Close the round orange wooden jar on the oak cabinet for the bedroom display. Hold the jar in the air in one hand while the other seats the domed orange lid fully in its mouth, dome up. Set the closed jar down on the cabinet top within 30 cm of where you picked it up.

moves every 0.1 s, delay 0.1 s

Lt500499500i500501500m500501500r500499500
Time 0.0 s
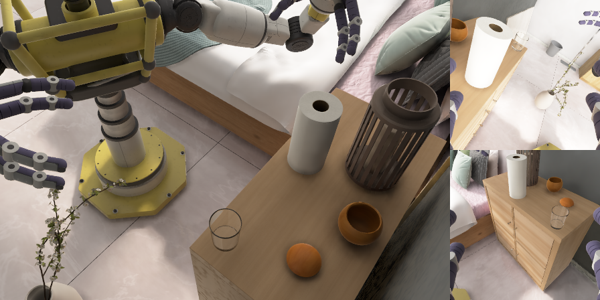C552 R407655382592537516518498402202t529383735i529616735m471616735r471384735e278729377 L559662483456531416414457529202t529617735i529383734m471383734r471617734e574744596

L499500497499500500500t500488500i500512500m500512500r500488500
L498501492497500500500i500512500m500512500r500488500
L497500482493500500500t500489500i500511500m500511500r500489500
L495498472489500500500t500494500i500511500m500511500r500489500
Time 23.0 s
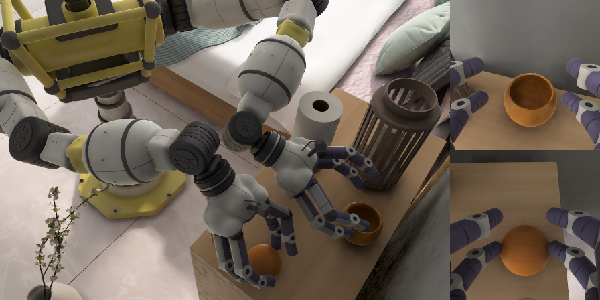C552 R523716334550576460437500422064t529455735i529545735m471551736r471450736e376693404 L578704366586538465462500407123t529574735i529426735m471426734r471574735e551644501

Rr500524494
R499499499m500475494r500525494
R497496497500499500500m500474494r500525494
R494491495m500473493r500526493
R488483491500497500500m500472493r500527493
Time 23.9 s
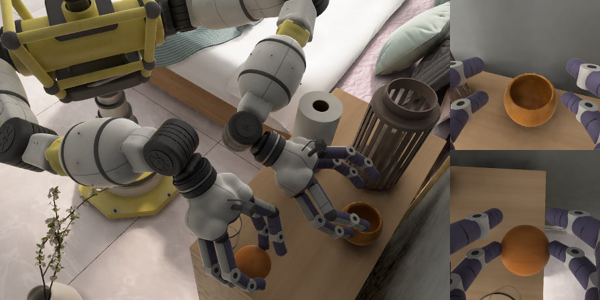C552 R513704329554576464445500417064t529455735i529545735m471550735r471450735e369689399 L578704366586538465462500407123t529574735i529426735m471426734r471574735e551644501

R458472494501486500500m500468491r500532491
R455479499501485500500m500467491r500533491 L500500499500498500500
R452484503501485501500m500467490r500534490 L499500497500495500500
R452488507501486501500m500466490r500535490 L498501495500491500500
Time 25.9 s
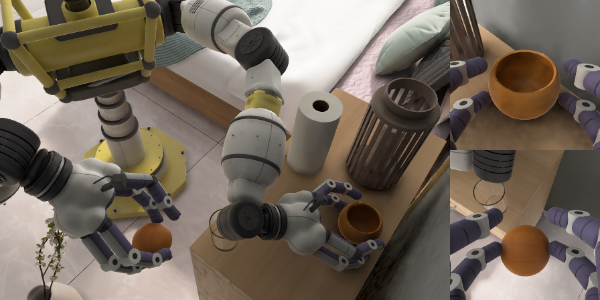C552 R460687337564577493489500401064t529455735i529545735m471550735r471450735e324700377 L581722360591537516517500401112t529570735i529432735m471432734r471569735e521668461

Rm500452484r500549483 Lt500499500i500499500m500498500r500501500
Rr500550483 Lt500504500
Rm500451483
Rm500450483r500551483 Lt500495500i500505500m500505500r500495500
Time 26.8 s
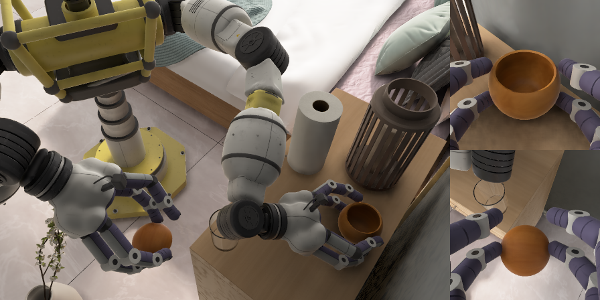C552 R460687337564577493489500401064t529455735i529545735m471550735r471450735e324700377 L581722360591537516517500401097t529561734i529439735m471439734r471561735e522667461

Lt500499500i500501500m500505500r500495500
Lt500501500m500505500r500499500
Lt500491498i500513498m500512498r500488498
Lt500481497i500527495m500525496r500474495
Lt500472494i500538491m500536492r500462491
Lt500474495
hold
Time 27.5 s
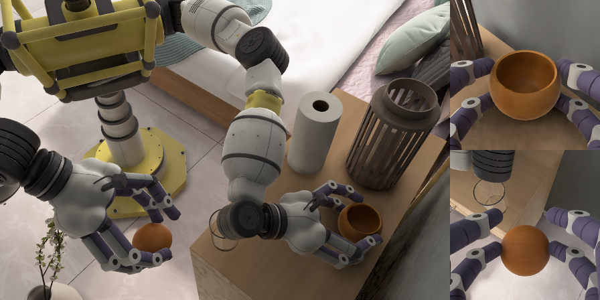C552 R460687337564577493489500401064t529455735i529545735m471550735r471450735e324700377 L581722360591537516517500401088t530556734i529443734m471445734r471555734e522667461

Lr500465492
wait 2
L500499500
L500495500
L500490500
L499483500
L499479500
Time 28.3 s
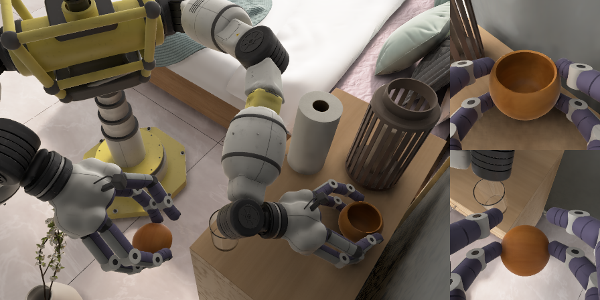C552 R460687337564577493489500401064t529455735i529545735m471550735r471450735e324700377 L581720360591537516517500401088t530556734i529443734m471445734r471555734e521666462

L500481500
L500487500
L500494500
hold
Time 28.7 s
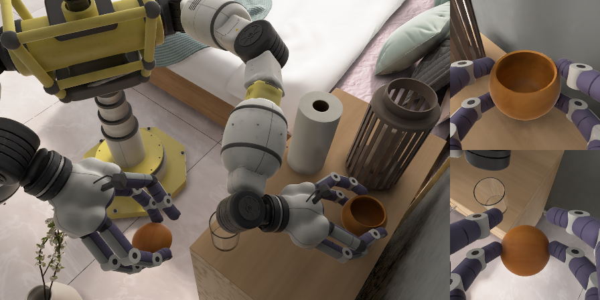C552 R460687337564577493489500401064t529455735i529545735m471550735r471450735e324700377 L581713360591538516517500401088t530556734i529443734m471445734r471555734e521663463

hold
hold
R500497500 L495498502500501500500
R501494501 L488497505500504500500
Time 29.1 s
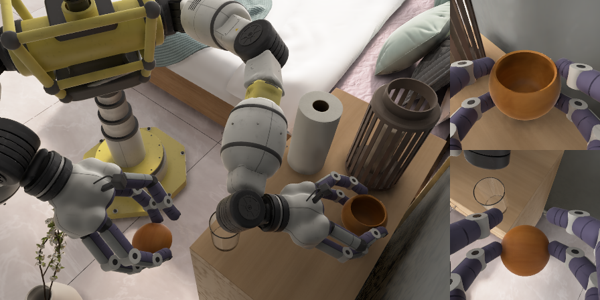C552 R460687337564577493489500401064t529455735i529545735m471550735r471450735e324700377 L580712360591537516517500401088t530556734i529443734m471445734r471555734e521663463

R501489502500499500500 L479494508500508500500
R502485503 L472492511500511500500
R504481504 L468492513500514501500
R507478506 L467492514500516501500
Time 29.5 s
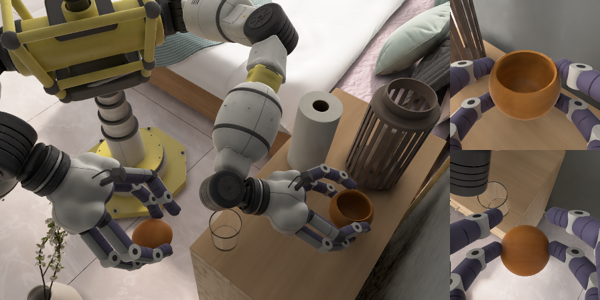C552 R460682337564577493490500401064t529455735i529545735m471550735r471450735e325697377 L571710364593536502502499400088t530556734i529443734m471445734r471555734e527655470

R511476509500499500500 L468492514501517501500
R515476513 L470492514501517501500
R520480516500499500500e521483509 L472494513501516502500e518481531
R523483519499499500500e523485509 L474494512501516502500
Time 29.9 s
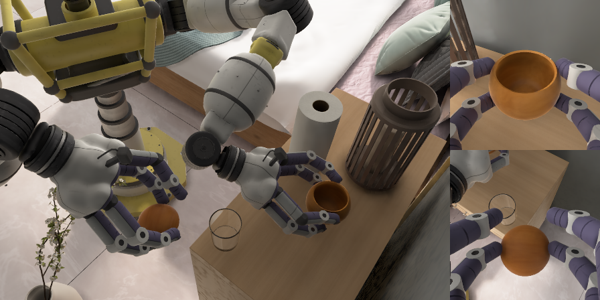C552 R467671343564577495492501400064t529455735i529545735m471550735r471450735e333686380 L555706369590536474472499404088t530556734i529443734m471445734r471555734e539643487

R525488520499499500500e521487509 L475494511501517502500
R525491520499499500500e518490509 L477494511501517501500
R525494520500498500500e519493510 L477494510501518501500
R526494521 L477493510501518501500
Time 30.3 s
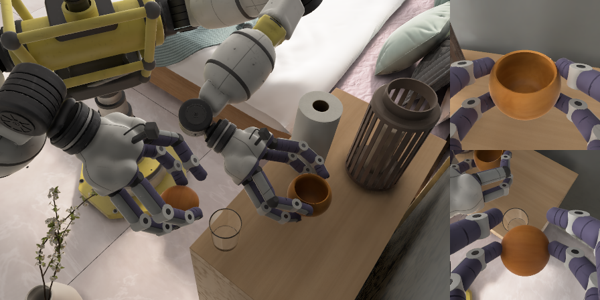C552 R477667350564577496494500400064t529455735i529545735m471550735r471450735e340682384 L545704372581536454450500413088t530556734i529443734m471445734r471555734e546639498

R526496521500499499500 L479494510501518501500
R527499521 L478495510501518501500
R526499521499499499500 L478495510500518501500
R525499521499499500500 L478493510500518501500
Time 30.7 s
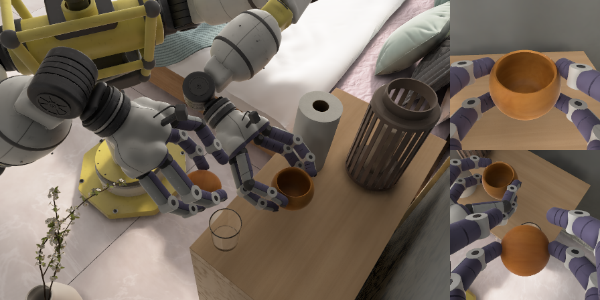C552 R488666359564577497495500400064t529455735i529545735m471550735r471450735e348679388 L535701376566537434429501430088t530556734i529443734m471445734r471555734e555637513

R525501521500499500500 L478494510500519501500
R525503520500499500500e518500511 L477494510500519501500
R522504518500499499500e517503509 L475493511500519501500e519511542
R519505516 L474492510500519501500e516510540
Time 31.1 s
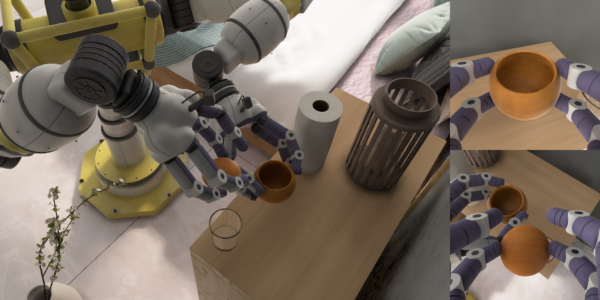C552 R499667368564577498497500400064t529455735i529545735m471550735r471450735e357677393 L524699380546537419413501451088t530556734i529443734m471445734r471555734e564641529

R515505513 L474491510500517501500e514509535
R512506510500499500500 L477494510500514501500e511510527
R507505506 L481495507500511500500e508507520
R505503504 L487496504500507500500
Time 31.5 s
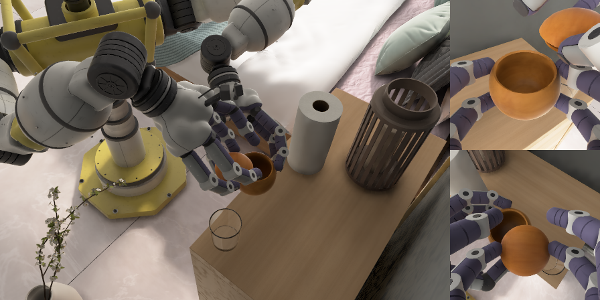C552 R505669373564577499498500400064t529455735i529545735m471550735r471450735e362678396 L512696384527537411404500471088t530556734i529443734m471445734r471555734e570644542

L493497501500504501500
L498500500
hold
hold
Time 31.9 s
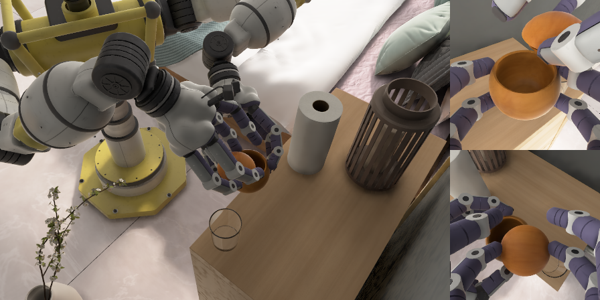C552 R506670374564577499498500400064t529455735i529545735m471550735r471450735e362678396 L509695385522538410403500476088t530556734i529443734m471445734r471555734e571645545

R503501504
R508503509
R514506516
R516507519
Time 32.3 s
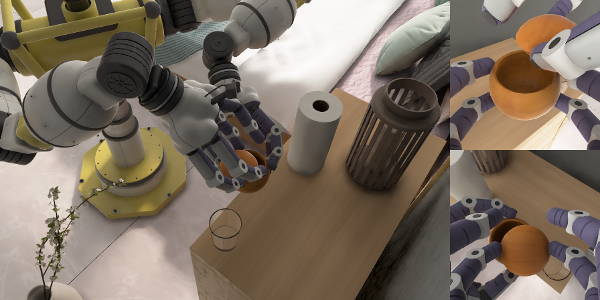C552 R510671377564577499498500400064t529455735i529545735m471550735r471450735e364679397 L509695385522538410403500476088t530556734i529443734m471445734r471555734e571646545

R514510517
R509512511
R504513505
R501512501
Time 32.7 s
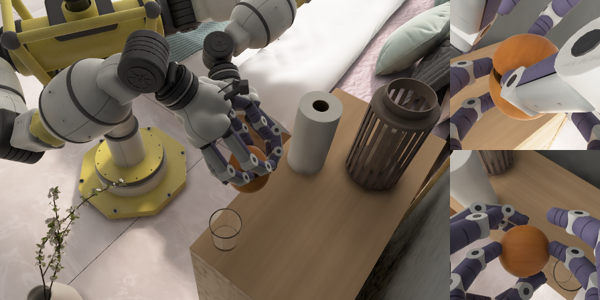C552 R514675382564577498498500400064t529455735i529545735m471550735r471450735e367680399 L509695385522538410403500476088t530556734i529443734m471445734r471555734e571646545

R500512500
R500510500
R499510500
R499511499500500500500
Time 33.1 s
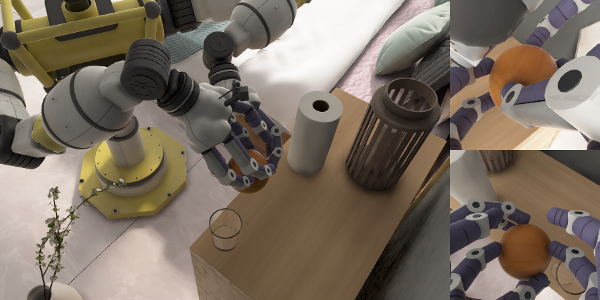C552 R514679383564577499498500400064t529455735i529545735m471550735r471450735e366684397 L510696385522538410403500476088t530556734i529443734m471445734r471555734e571646545

R500512499
R500513499
L500493501
R500510499
